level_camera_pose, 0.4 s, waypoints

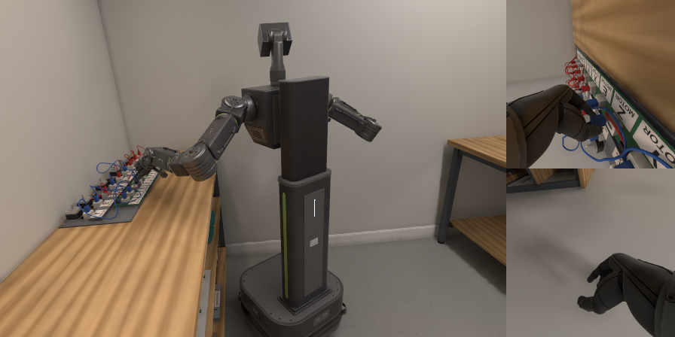R 345 388 1784, 15 68 72, -94 -12 31, 17, tips 13 19 104, 13 60 105, 5 36 62, -8 34 55, -18 33 50. L -528 467 1187, -74 67 -4, 7 1 -100, 7, tips 13 -24 105, 13 -51 106, 5 -37 57, -8 -35 50, -18 -34 45. Base. Camera 526, -2 36 93, 100 6 0
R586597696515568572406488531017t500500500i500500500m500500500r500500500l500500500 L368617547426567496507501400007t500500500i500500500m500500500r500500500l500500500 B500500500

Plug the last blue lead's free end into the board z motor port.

R586597696515568572406488531016r500499499l501500499 L368617547426567496507501400000t501494499i501506499l501499499
